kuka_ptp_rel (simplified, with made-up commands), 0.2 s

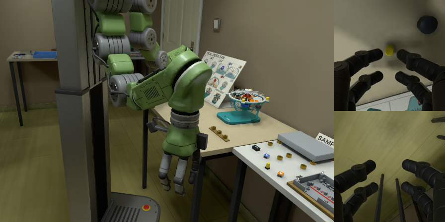R joints 50 -2 42 77 109 161 -11, 352 -519 155, 0 0 -100, 34 94 0, 35, tips 19 -26 146, 18 25 147, -18 25 147, -18 -25 146. L joints 67 7 29 62 143 118 -11, 274 620 44, 7 1 -100, -11 99 0, 18, tips 18 17 146, 18 -17 146, -18 -17 146, -18 17 146. Torso joints 763. Base. Camera 373 -1008 516, -11 93 -36, 99 14 5

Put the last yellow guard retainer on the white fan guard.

R: PTP_REL {A1 0.11, A2 -0.05, A3 0.04, A4 0.03, A5 0.05, A6 0.01, A7 -0.10}
R: GRIP(35.1)
L: PTP_REL {A1 -0.32, A2 1.53, A3 -3.00, A4 -1.65, A5 2.48, A6 -4.64, A7 2.62}
L: GRIP(20.0)
L: SET_thumb({thumb_x 0.0, thumb_y 5.5, thumb_z 2.2})
L: SET_index({index_x 0.0, index_y -7.9, index_z 3.1})
L: SET_middle({middle_x 0.0, middle_y -7.9, middle_z 3.1})
L: SET_ring({ring_x 0.0, ring_y 7.9, ring_z 3.1})
